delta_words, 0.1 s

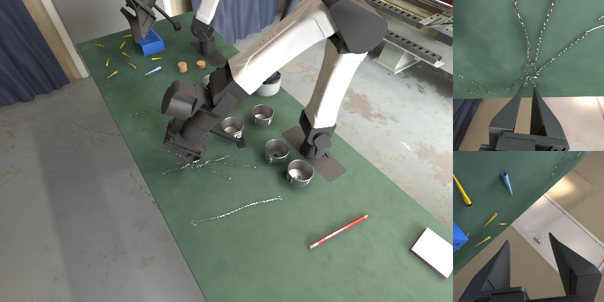R -302 482 870, -42 41 -81, 56 -58 -59, 75. L -99 562 407, -55 84 3, -5 1 -100, 20. Camera 593, 0 79 61, 100 0 0

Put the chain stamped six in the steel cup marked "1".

L right 19 up 5 away 1 tipright 2
